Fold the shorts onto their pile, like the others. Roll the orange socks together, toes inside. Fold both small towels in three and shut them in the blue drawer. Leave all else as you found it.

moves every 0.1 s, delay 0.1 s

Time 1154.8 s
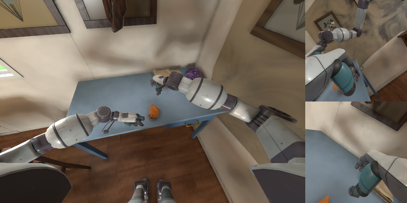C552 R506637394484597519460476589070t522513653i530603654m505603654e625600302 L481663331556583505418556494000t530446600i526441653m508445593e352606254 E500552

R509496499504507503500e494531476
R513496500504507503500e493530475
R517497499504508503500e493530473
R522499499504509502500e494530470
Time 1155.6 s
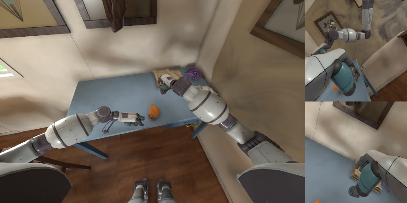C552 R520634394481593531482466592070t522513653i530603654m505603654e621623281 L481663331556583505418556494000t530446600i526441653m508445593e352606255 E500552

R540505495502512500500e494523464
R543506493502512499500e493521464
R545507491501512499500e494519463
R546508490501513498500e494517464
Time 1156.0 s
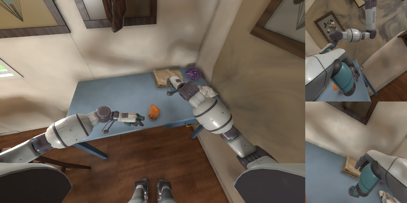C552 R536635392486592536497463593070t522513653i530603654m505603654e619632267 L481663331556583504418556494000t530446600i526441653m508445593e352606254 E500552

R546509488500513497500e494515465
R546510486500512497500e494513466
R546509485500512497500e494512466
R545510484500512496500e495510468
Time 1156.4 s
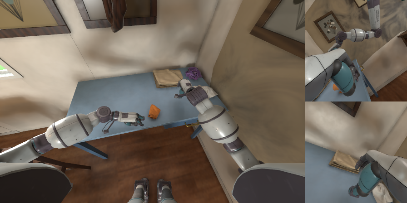C552 R555638387494592538512463592070t522513653i530603654m505603654e617638252 L481663331556583505418556494000t530446600i526441653m508445593e352606255 E500552

R543508484499511496500e495508471
R540508483499510496500e495506473
R537507484499509497500e495505475
R533507484499509497500e496504477
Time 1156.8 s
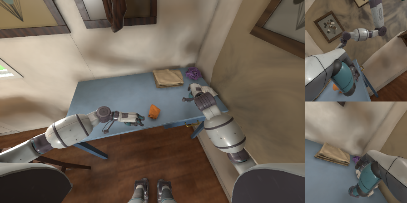C552 R573642381503592538524462589070t522513653i530603654m505603654e616641240 L481663331556583505418556494000t530446600i526441653m508445593e352606255 E500552

R530506485499508497500e497504480
R526505486499507497500e497503483
R522504488499505497500e498502485
R518502490499504497500e498501489
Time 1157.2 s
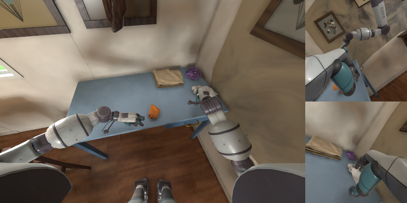C552 R586644374510593536533463587070t522513653i530603654m505603654e615642231 L481663331556583504418556494000t530446600i526441653m508445593e352606254 E500552

R513502492499503498500
R508503495499503499500
R504500498
hold
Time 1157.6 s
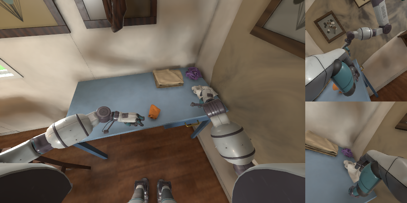C552 R592645371514593535536463586070t522513653i530603654m505603654e614642227 L481663331556583504418556494000t530446600i526441653m508445593e352606254 E500552

R500500500
hold
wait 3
R500497501
R500496502
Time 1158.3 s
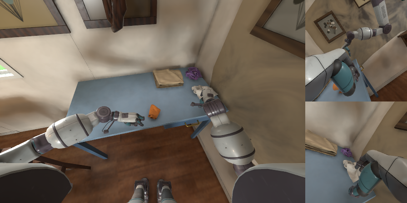C552 R592645371514593534536463585070t522513653i530603654m505603654e614642227 L481663331556583504418556494000t530446600i526441653m508445593e352606254 E500552

R500496501
hold
hold
hold
R505500505500498500500t500501500i500499500
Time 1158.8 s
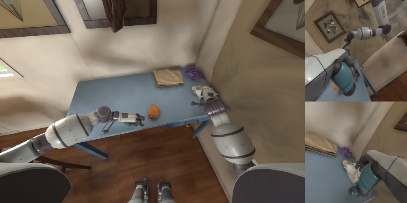C552 R592644371514593535536463585070t522513653i530603654m505603654e615642228 L481663331556583504418556494000t530446600i526441653m508445593e352606254 E500552

R512502511498495500500t500502500i500498500m500498500
R520506518496492501500t500501500i500499500m501500500
R524512522494490501500t500505500i500497500m500499500
R527515525493488502500t500501500i500499500m500499500
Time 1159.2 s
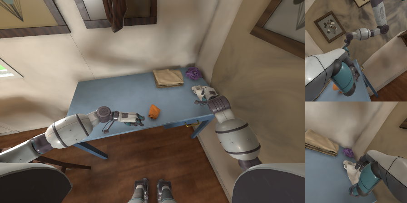C552 R596645375512594533531465588067t522514653i530601654m506602654e620639230 L481663331556583505418556494000t530446600i526441653m508445593e353606255 E500552

R528516526492487502500t500504500i500495500m500495500
R527517526492486502500t499504500i500495500
R525519525492486502500t499506500i500494500m500494500
R523521524492486503500t500508500i500495500m500495500
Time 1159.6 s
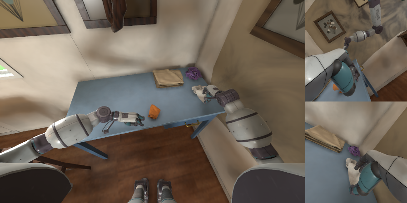C552 R607653386505597522513477596058t521518653i530596655m506598654e633628239 L481663331556583505417556494000t530446600i526441653m508445593e352606255 E500552

R520522523492486503500t500505500i500495500m500495500
R518524522492486501500t500504500i500495500m500495500
R515526520492487500500t500504500i500495500m500495500
R512526518492488500500t500504500i500496500m500495500
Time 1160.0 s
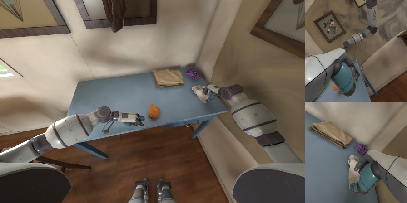C552 R615662395501599511495489599046t521525654i530590655m506592654e641618250 L481663331556583505417556494000t530446600i526441653m508445593e352606255 E500552

R509525515493489500500t500504500i500497500m500496500
R506520511495491500500t500503499m500499500
R504515508496494500500t500501500m500499500
R502507504498497500500t500502500i500499500
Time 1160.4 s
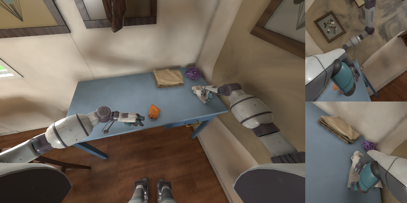C552 R618671399500600502482498598038t522529653i530587654m506587654e641615260 L481663331556583504417556494000t530446600i526441653m508445593e352606254 E500552

Rt500506499i500496499m500498499
Rt500501500i500499500m500499500
R500500500t500499500i500501500
hold
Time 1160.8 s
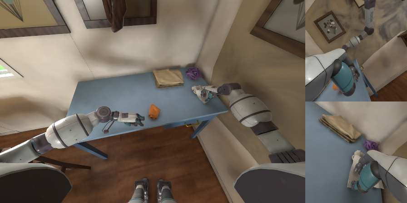C552 R618673400500600501479500598033t522532653i530584654m506586654e640615263 L481663331556583505417556494000t530446600i526441653m508445593e352606255 E500552

hold
R500503500
R500506500
R500509500
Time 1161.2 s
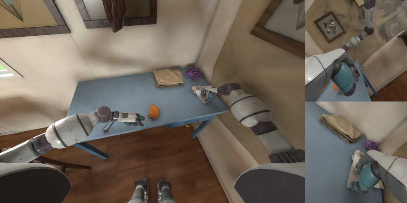C552 R618673401500600501479499598036t522530653i530586654m506586654e640615263 L481663331556583505418556494000t530446600i526441653m508445593e352606254 E500552

R500509500
R500507500
R500505500
R500503500
